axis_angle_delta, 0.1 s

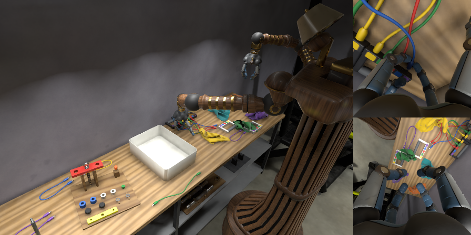R 536 -124 486, 0 0 -100, 98 -20 0, 44, tips 0 -32 178, 31 0 179, 0 31 178, -32 0 179. L 783 306 19, 1 0 -100, -99 -15 -1, 163, tips 0 148 155, 17 0 179, 0 -34 132, -17 0 179. Base. Camera -479 1331 1170, 66 -52 -54, -59 -81 5

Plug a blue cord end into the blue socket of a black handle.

right position: 0.0 0.0 0.0; gripper: 4.4; thumb: 0.0 0.0 0.0; index: 0.0 0.0 0.0; middle: 0.0 0.0 0.0; ring: 0.0 0.0 0.0
left position: 0.2 0.2 0.0; rotation: -0.06 0.46 0.89 5.7; gripper: 16.3; thumb: 0.0 0.0 0.0; index: 0.0 0.0 0.0; middle: 0.0 0.0 0.0; ring: -0.1 0.0 0.0
base: 0.0 0.0 0.0
